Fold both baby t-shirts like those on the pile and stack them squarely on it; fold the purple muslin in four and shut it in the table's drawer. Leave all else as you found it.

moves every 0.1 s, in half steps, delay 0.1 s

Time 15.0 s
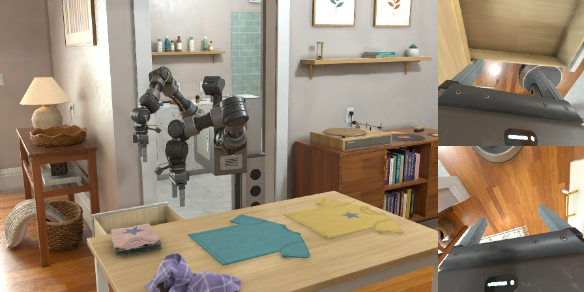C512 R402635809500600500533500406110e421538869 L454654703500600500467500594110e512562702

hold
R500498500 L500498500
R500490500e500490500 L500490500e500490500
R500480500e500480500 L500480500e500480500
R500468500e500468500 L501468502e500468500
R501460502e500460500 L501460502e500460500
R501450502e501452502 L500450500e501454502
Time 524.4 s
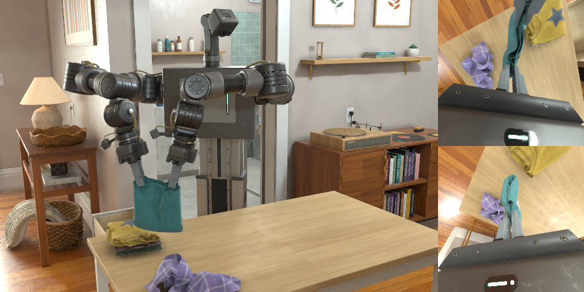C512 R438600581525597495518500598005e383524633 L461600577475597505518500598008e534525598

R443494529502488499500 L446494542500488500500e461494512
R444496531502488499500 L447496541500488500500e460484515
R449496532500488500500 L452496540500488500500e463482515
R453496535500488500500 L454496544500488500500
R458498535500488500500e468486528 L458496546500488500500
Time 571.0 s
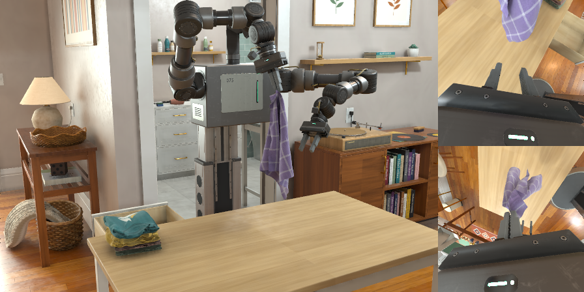C512 R551541667527595484422531555002e470475681 L584603704455571445425504566039e664540778

R478512506514520503500e490502499 L474494495497502507500
R479512508514520503500e488496503 L474492495497502507500
R479512508514518503500e487496501 L474492495497502507500
R481510507513518502500 L474492495497502507500
R481510504513516502500 L478494494499502505500
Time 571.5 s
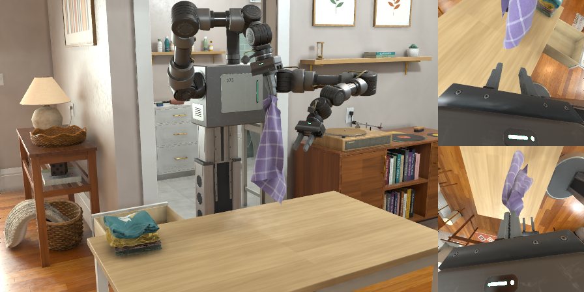C512 R545544668522597491432522570002e467476681 L577602703451567444426501567036e663542774

R488508503508512502500 L484496496498502504500
R492506502505506501500 L490498499
hold
R499500503500502500500
L500500500
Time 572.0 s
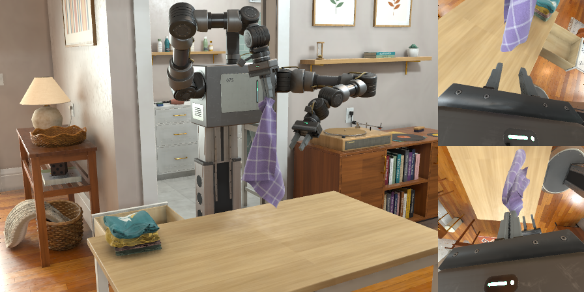C512 R543546669520598496438516577002e466477679 L573601702448564444427500568036e662544773

hold
hold
hold
hold
hold
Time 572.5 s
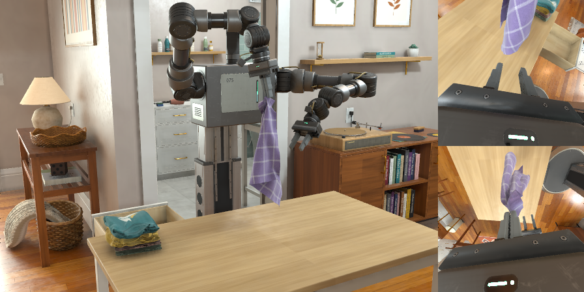C512 R543546669520598495439516577002e466477679 L573601702448565444427500568036e662544773

hold
hold
hold
hold
hold
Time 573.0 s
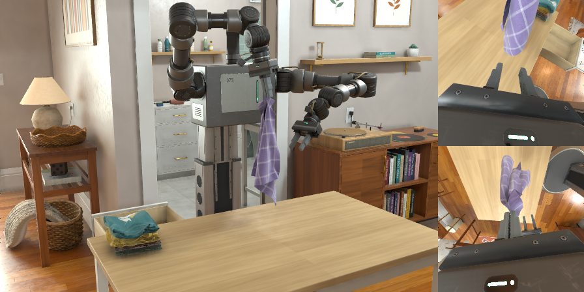C512 R543546669520598495439516577002e466477679 L574601702448565444427500568036e662544773

hold
hold
hold
hold
hold
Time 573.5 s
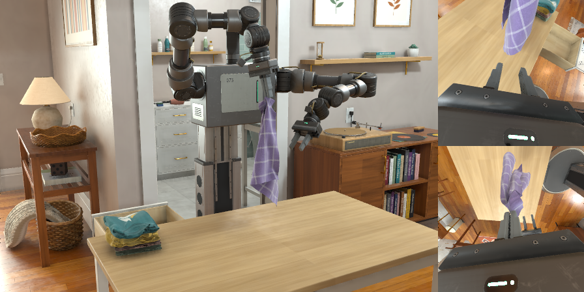C512 R543546669520598495439516577002e466477679 L574601702448565444427500568036e662544773

hold
hold
hold
hold
hold
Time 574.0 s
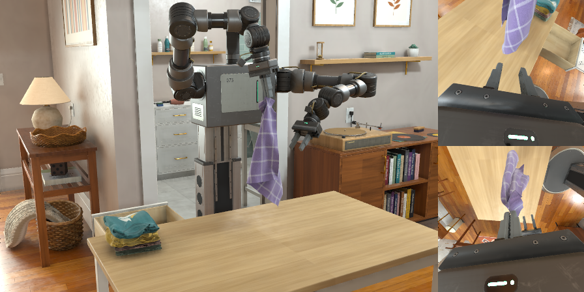C512 R543546669520598495439516577002e466477679 L574601702448565444427500568036e662544773

hold
hold
hold
hold
hold
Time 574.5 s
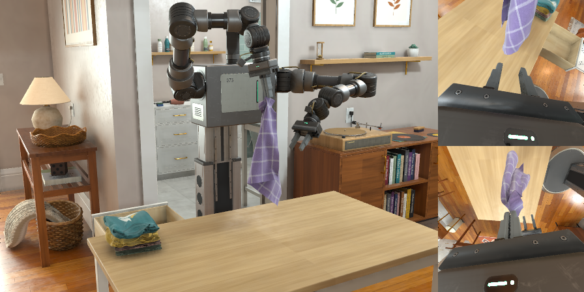C512 R543546669520598495439516577002e466477679 L574601702448565444427500568036e662544773

hold
hold
hold
hold
hold
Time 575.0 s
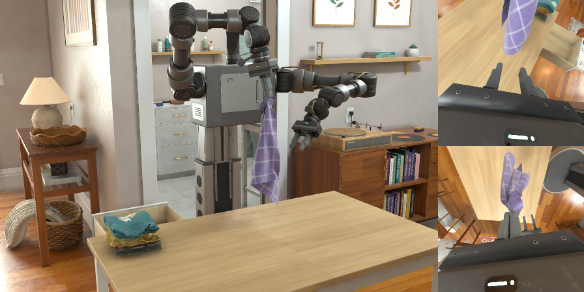C512 R543546669520598495439516577002e466477679 L574601702448565444427500568036e662544773

hold
hold
hold
L500502496
L500504488499500503500e498500497
L499510475
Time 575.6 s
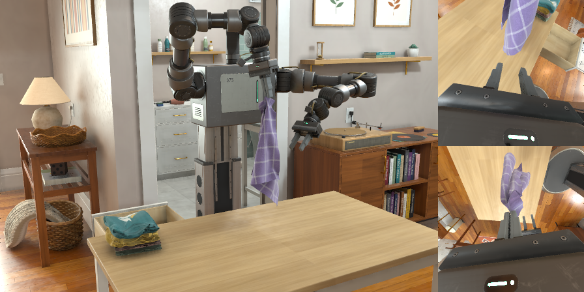C512 R543546669520598495439516577002e466477679 L574601701448564444427500568036e662544772

L499516463499498503497
L496522454497498502500
L494522448497498502500
L490522448497498502500
L488520449498498504497
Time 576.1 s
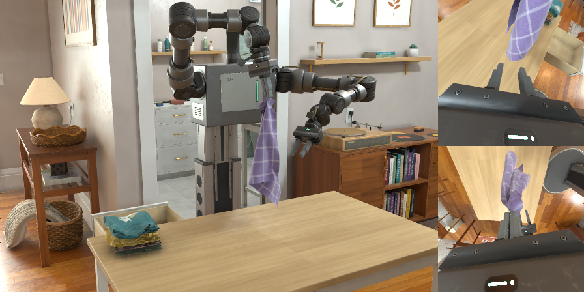C512 R543546669520598495439516577002e466477679 L573606691447562442426500567033e660548768

L485520451498498504500
L481520453497498502500
L478520455497498502500
L476518456497500502500e473518463
L470518457497500502500e473518463
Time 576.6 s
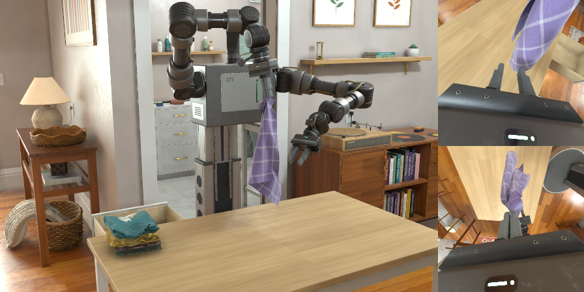C512 R543546669520598495439516577002e466477679 L568611679446560440425499567030e654554759

L467518457497500502497e469518460
L466516462
L469514467497500502500
L477508477
L485506486
